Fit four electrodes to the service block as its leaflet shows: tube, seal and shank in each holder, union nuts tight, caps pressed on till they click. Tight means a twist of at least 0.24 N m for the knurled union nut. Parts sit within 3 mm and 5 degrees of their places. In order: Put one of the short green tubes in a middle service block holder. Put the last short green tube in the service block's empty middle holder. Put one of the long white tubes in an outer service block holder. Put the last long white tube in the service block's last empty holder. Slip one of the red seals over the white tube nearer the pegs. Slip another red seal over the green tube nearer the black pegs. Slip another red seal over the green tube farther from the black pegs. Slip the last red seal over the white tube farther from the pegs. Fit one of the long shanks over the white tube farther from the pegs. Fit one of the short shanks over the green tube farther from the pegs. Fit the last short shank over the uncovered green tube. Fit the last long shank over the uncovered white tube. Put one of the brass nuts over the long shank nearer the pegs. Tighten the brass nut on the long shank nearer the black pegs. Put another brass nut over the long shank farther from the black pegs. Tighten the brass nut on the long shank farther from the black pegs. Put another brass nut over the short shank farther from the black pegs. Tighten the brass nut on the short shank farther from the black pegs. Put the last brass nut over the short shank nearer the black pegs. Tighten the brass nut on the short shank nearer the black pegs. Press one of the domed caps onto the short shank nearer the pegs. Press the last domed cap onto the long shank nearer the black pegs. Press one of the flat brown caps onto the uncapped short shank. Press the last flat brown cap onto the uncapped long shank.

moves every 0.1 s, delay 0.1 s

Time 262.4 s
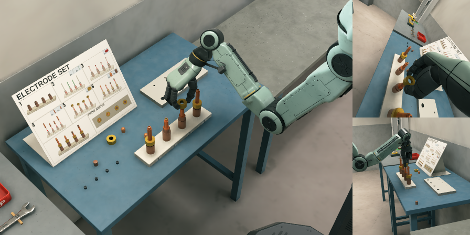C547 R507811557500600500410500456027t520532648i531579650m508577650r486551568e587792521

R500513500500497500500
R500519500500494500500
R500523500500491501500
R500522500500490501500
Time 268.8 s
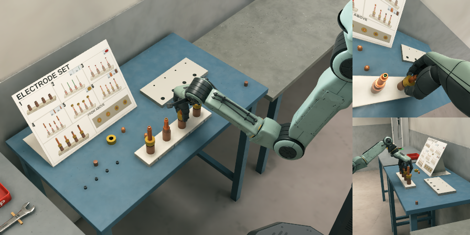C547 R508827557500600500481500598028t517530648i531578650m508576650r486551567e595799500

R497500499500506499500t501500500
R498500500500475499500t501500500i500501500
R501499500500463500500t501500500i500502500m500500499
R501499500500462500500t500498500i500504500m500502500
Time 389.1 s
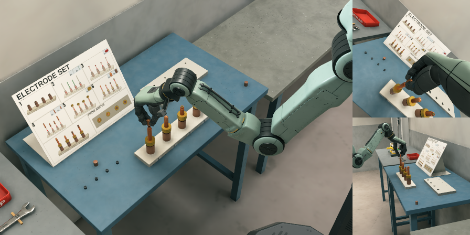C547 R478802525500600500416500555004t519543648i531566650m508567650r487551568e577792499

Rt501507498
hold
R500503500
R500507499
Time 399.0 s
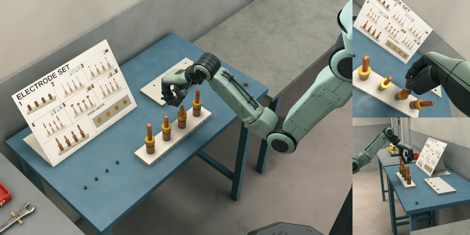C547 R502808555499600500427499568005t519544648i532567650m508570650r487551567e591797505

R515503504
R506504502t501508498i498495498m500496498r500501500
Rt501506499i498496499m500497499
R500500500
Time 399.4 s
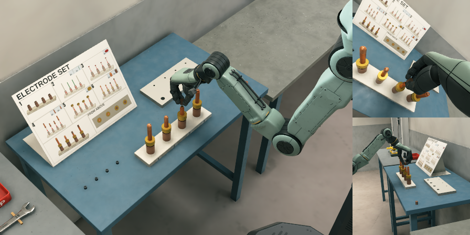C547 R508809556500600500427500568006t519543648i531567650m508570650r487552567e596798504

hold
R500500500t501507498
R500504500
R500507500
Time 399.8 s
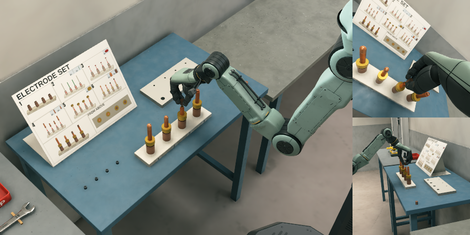C547 R508809556500600500427500568006t519543649i531568651m508570650r487552567e596798504

R501508500
R501508500
R500507500
R500505500
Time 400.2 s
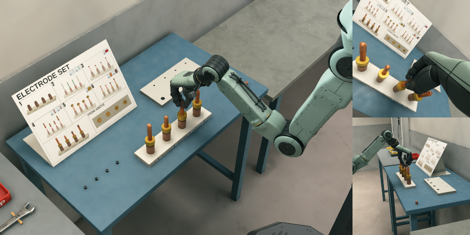C547 R508812556500600500427500568006t519543649i531568651m508570650r487552567e597799503

R500503500
hold
hold
Rt501508498m499496498
Rt502510497i499494498m499495498r500499501
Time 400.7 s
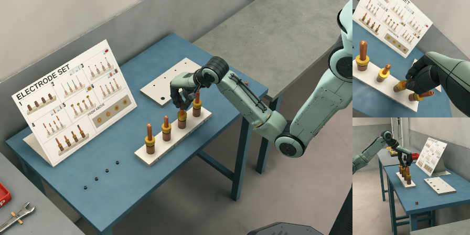C547 R508814556500600500427500568006t519543649i531568651m508570650r487552567e598799502

R500501500t502517494i498491496m499492496
R500502500t503523491i498488495m500490495
R500504501m500490495
R500505501t503523491i497488495m500490495r500501499
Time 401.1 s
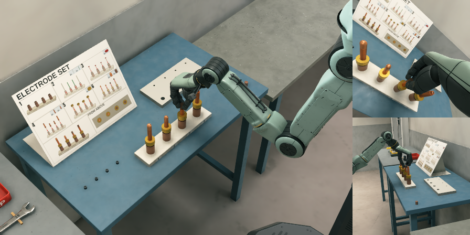C547 R508814556500600500427500568004t520545648i531567650m507569649r487551568e598799502

R500507500t503525490i497487495m499489495
R500509500t503526490i497486495m499488495
R500510501
R500511501i497488495
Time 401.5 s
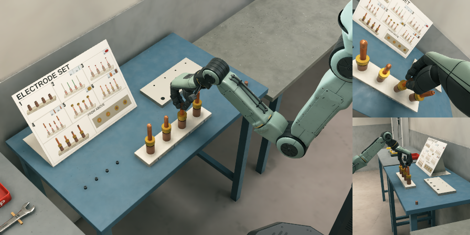C547 R508814556499600500427499568002t519545648i531565650m507568649r487552567e599799502

R500511501
R500510501
R500507501
R500503501
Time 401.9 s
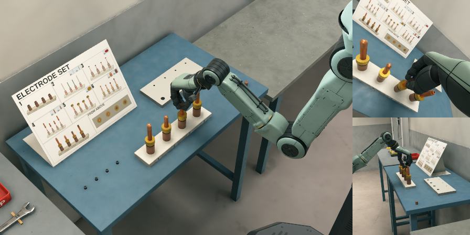C547 R508815556499600501427499568002t520545648i532565649m507568649r487552567e599799502

R500500501
R500497501
R500496501
R499495501
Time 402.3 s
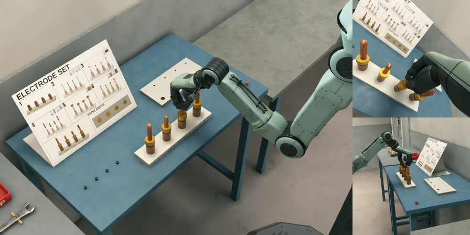C547 R508814556500600500427500568002t520545648i532565649m507568649r487552567e598799502

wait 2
Rt501514495i498494497m500494497
Rt500499500i500499500m500499500
Ri500501500m500501500
hold
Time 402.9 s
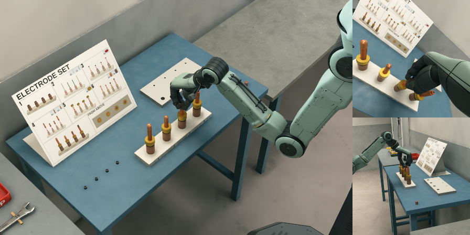C547 R508814556501600500427501568004t520544649i532566650m507569650r487552567e598799502

Rt500501500i500501500m500501500
Rt500500499i500501500m500501500
Rt500497499i500505499m500505499r500500501
Rt500495500i500508500m500506500r500498505
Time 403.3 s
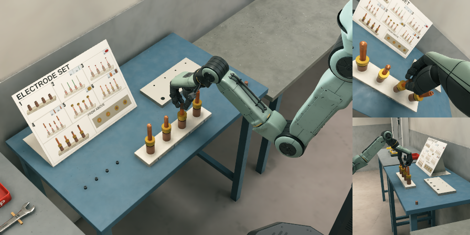C547 R508813556500600500427500568009t519541649i532568650m507570650r487552567e598799502

Rt500496500i499506500m501504500r500499506
R501500500t500498500r500499506
R501495500t500497500i499503500m501503500r500499506
R500487500t500496500i499504500r500498505
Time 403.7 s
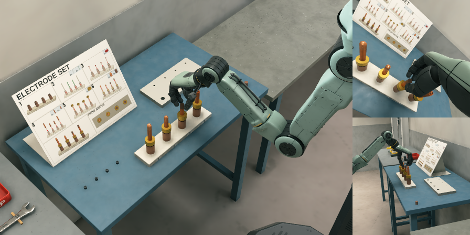C547 R508813556500600500427500568019t519537648i531575649m508575649r487550574e598799502

R502480502r500498504
R507477506m500501500r500499502
R513480512
R520486518
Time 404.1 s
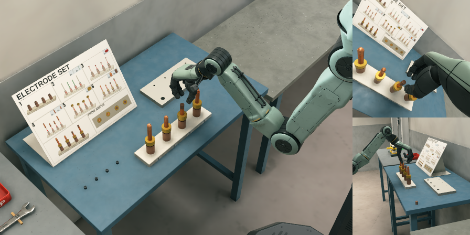C547 R510804558500600500427500568026t519533648i530578649m508578650r487548579e595798505

R527493524
R534500530
R538505533
R539508534
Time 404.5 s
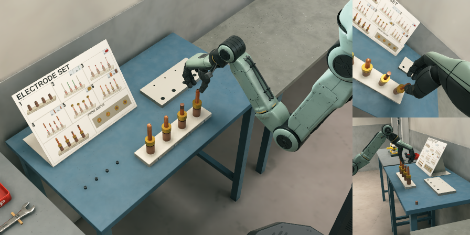C547 R523802570500600500427500568026t519533648i530578649m508578650r487548579e598798508

R538511535
R538513535
R539513534
R539512534
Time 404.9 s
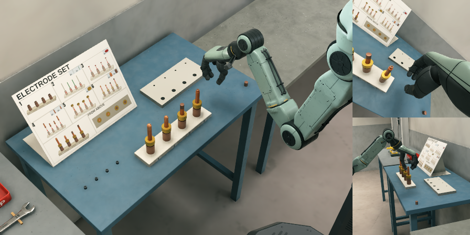C547 R540807585500600499427500568026t519533648i530578649m508578650r487548579e604799510

R538512534
R538512534
R538514534
R537517533
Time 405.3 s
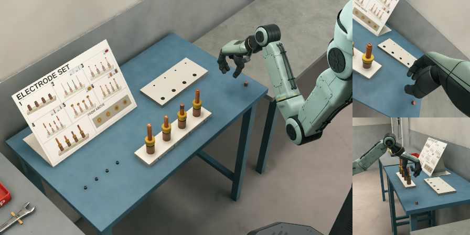C547 R557812601500600499427500568026t519533648i530578649m508578650r487548579e609798514

R535521530
R532524528
R526527523
R518529516
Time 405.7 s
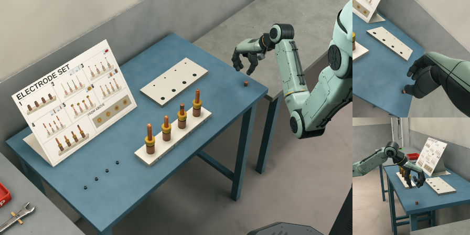C547 R572822614500600499427500568026t519533648i530578649m508578650r487548579e613797519

R511526509
R504520504
R501513501
hold
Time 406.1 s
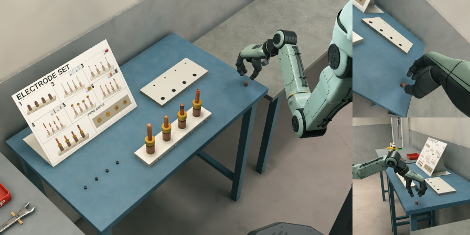C547 R576833618500600499427500568026t519533648i530578649m508578650r487548579e614797519

hold
hold
R499507500t500503500i500498500m500497500
R499515501t500505500i500497500m500496500
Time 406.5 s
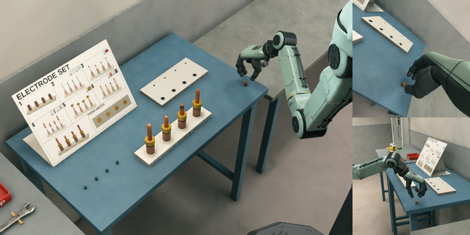C547 R576834618500600500427500568026t519533648i530578649m508578650r487548579e614798519

R500520500i500497500m500496500
R500520500t500504500i500496500m500496500
R500516500t500503500m500496500
R500510500t500503500i500496500m500495500
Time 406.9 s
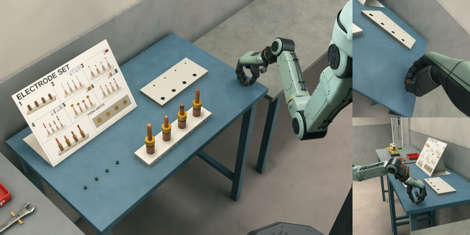C547 R576842618500600499427500568015t519539648i530574650m508573650r487548579e614798518

R500505500t500503500i500496500m500495500
Rt500504500i500496500m500495500
Rt500499500i500496500m500501500
Rt500502499i500500499m500499499
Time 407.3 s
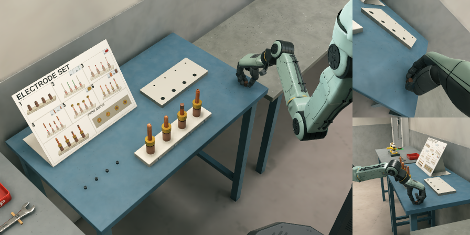C547 R576844618500600500427500568008t519541649i531570650m508568650r487548579e615798517

Rt501506498i500499499m500497498r500500498
Rt501508498r500500496
Rt501506498
Rt500505499i499497499r500500496
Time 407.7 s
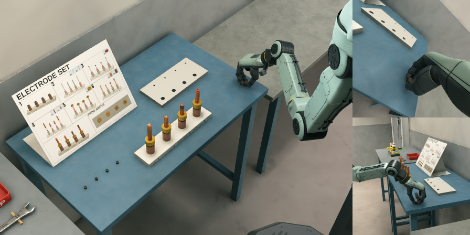C547 R576844618500600500427500568007t520543648i531570649m508568649r487548576e615798517

Rr500500497
Rr500500497
Rt500506498r500501497
Rm500497499r500501497
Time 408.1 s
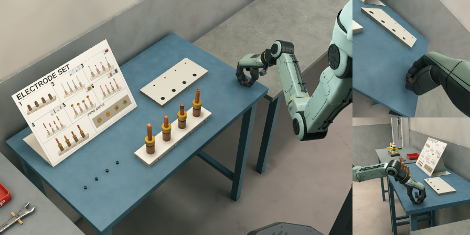C547 R576844618500600500427500568007t520543648i531570649m508568649r487548572e615798517

Rr500501497
R500498500
R499492500r500501498
R497485498
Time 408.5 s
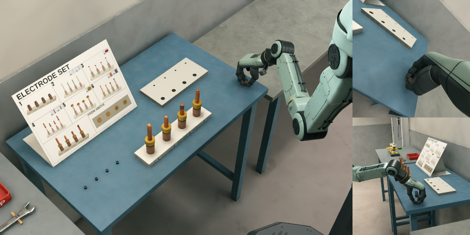C547 R576843618500600500427500568007t520543648i531570649m509568649r487550569e615798517

R492479493r500502499
R485475487
R477473481
R472473476t500507498i499496499m499496498
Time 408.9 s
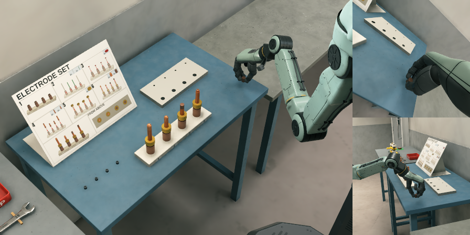C547 R571834614500600500427500568007t520543648i531570649m509568649r487552568e614798516

R469474474t500508498m499495498
R468475473
R468477472
R467478472i500495499m500496499
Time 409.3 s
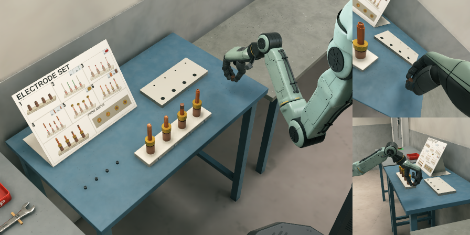C547 R557822602500600501427500568006t520543648i530570650m508567649r487552568e611799512

R467478473
R467478473
R467478472
R467478472
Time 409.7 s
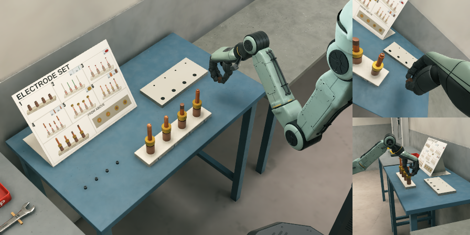C547 R543812590500600501427500569006t520543648i531569650m508567650r487552568e607799510

R467480473
R468481473
R472485476
R477490481
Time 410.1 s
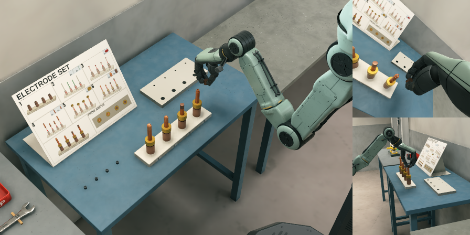C547 R529803577500600500427500568006t520543648i531569650m508567650r487552568e601798510

R483495487
R490500491
R496502495
hold
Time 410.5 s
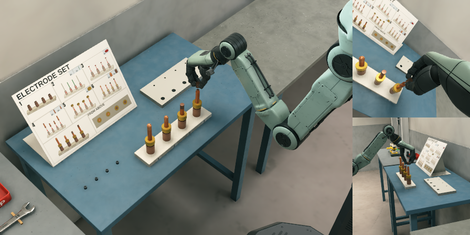C547 R522802572500600500427500568006t520543648i531569650m508567650r487552568e598798510

hold
R501503501
R501507501
R500508500
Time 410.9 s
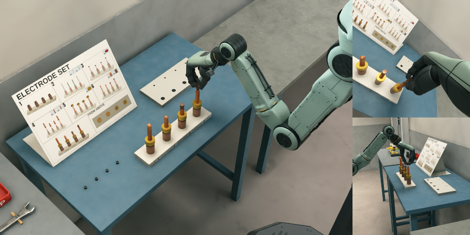C547 R522803572500600500427500568006t520543648i531569650m508567650r487552568e598798509

R500508500
R500507500
R500506500
hold
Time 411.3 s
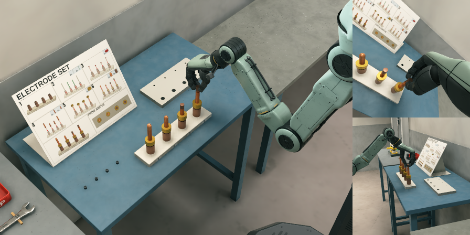C547 R522806572500600500427500568006t520543648i531569650m508567650r487552568e600798508

R500501500
hold
hold
R500501500t499511497i498494498m500496498
R500502500t500519493i498490496m500492496r500499501
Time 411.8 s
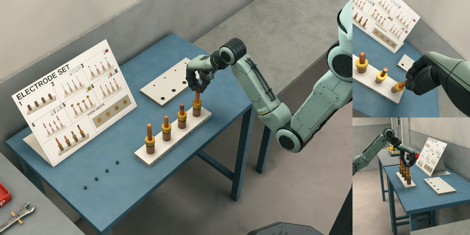C547 R522807572500600500427500568006t520543648i531569650m508567650r487552568e600799507

R500503500t502525490i497488494m499489494
R500505500i498488495
R500507501t502525490i497487495m499489495r499501499
R500508501
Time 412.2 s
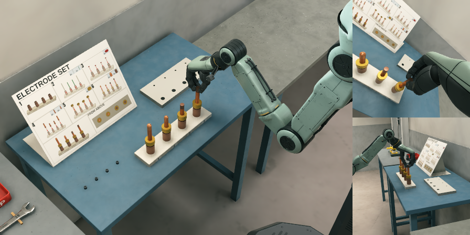C547 R523808572500600500427500568003t519545648i531569649m507565648r487551568e601799507

R499510501i497486495
R499511501
Rt504526490i498488496m500490495
hold
R499507501
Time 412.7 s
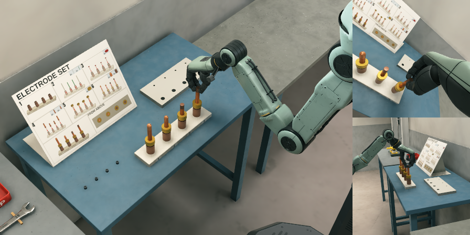C547 R523808572499600501427499568003t519544648i530568649m508564648r486552567e601799507

R499503501
R499500501
R499498500
R499496500
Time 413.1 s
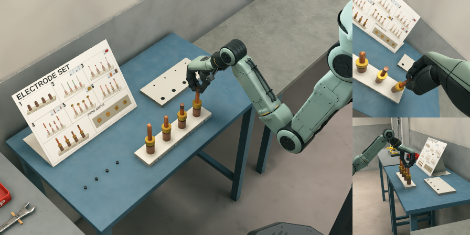C547 R523808572500600500427500568003t520544648i531569649m508565649r486552567e601799507

R499495501
hold
hold
Rt501513496i499493498m499494497
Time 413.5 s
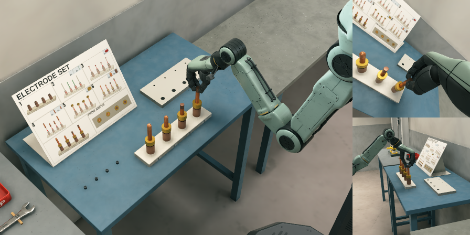C547 R523808572501600500427501568003t520544648i531569650m508565649r486552567e600799507

Rt500500499i500499500m500499500
Rt500499500i500501500m500501500
hold
Rt500501500i500501500m500502500
Ri500502500
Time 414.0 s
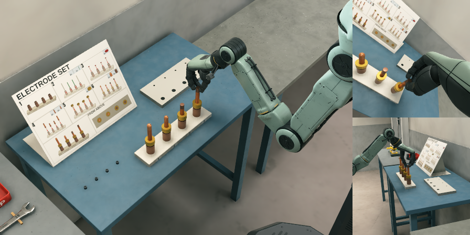C547 R522807572500600500427500568008t519541649i531570650m508566649r486552567e600798508

Rt501497499i500505500m500506500r500500501
Rt501496499m500509500r500498505
Ri500502500m500507500r500499506
Rt500499501m500503501r501499506
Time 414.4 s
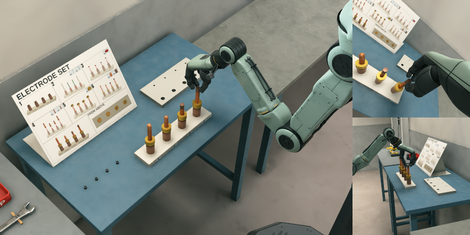C547 R522806572500600500427500568017t520538648i531575650m508574649r486551571e600798508

R500497499r501499506
R500491499r500498505
R501486499r500499504
R502484498r500499502
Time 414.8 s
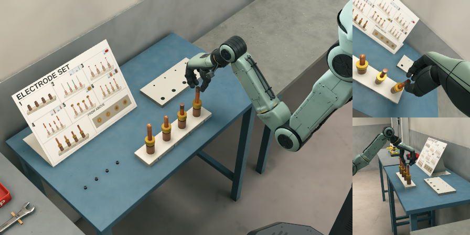C547 R522804572500600500427500568018t520537649i531575650m508575650r486549578e599798508

R506483495t499497500i500503500m500503500
R510483491t499493500i500507500m500506500
R514483487t500491500i500510500m500509500
R518483483t500490500i500511500m500510500
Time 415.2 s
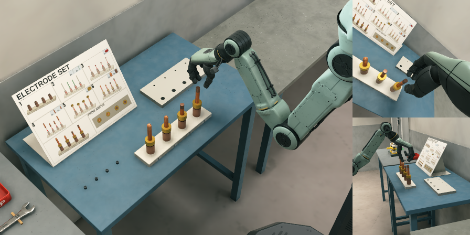C547 R526796569500600500427500568028t519532649i531580650m508580650r487548580e598798510

R519486482t500489500i500511500m500511500
R517491483t500489500i500510500m500511500
R513497487t500489500i500510500m500511500
R508503493t500489500i500510500m500510500
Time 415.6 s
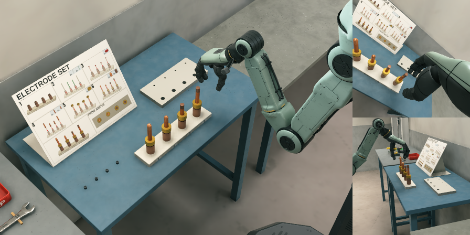C547 R534791561500600500427499568056t519519649i531594650m508594650r487548580e601799507

R503504497t500489500i500511500m500510500
R501502499t500489500i500511500m500511500
Rt500489500i500511500m500511500
Rt500489500i499510500m500511500
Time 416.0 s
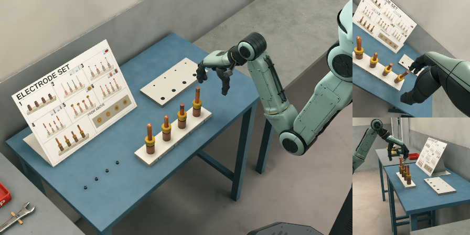C547 R535792560500600500427500568084t519505649i531608650m508608650r487548580e603799505

R500500500t500489500i499510500m500510500
Rt501490499i500509500m500510500
Rt501492498i500505500m500509499
Ri500504499
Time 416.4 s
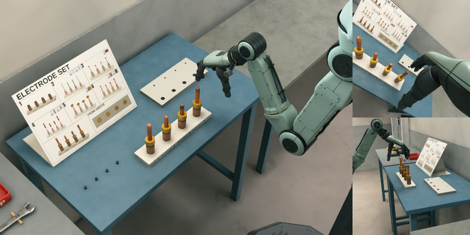C547 R535792560500600500427500568112t519491649i531622650m508622650r487548580e603799505

hold
Rt500499500m500501500
hold
hold
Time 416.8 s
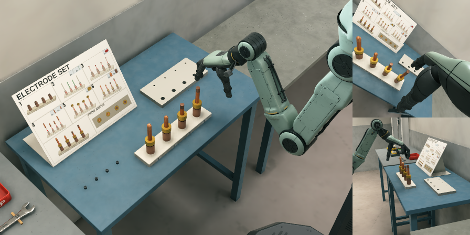C547 R535792560500600500427500568115t520487647i531625649m508626649r487548580e603799505

hold
hold
hold
hold
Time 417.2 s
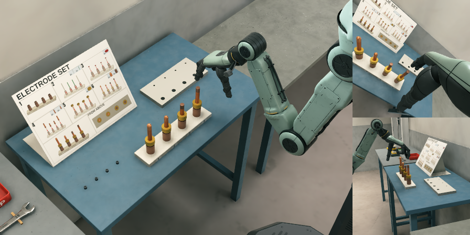C547 R535792560500600500427500568115t520487648i531625649m508626650r487548580e603799505

hold
hold
hold
hold
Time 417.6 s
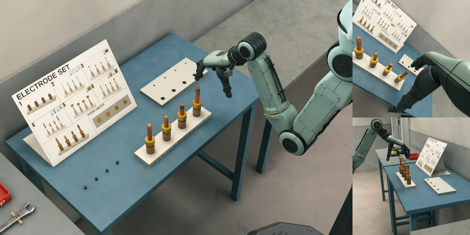C547 R535792560500600500427500568115t520487648i531625649m508626650r487548580e603799505

done
